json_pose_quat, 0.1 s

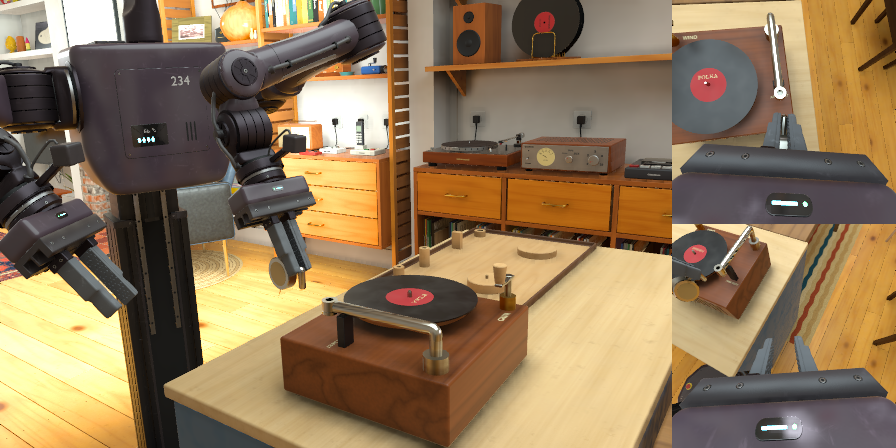R 579 -213 970, 41 49 -77, 77 -64 0, 30. L 554 33 951, 50 9 -86, 17 -98 0, 9. Base. Camera 1249 -333 1202, -82 51 -24, 54 84 -5
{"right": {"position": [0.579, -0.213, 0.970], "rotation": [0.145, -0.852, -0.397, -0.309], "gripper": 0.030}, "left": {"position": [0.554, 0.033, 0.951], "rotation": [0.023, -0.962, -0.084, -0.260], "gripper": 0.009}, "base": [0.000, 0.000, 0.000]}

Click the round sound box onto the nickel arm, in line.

{"left": {"position": [0.567, 0.042, 0.955], "rotation": [0.039, -0.955, -0.142, -0.258], "gripper": 0.000}}
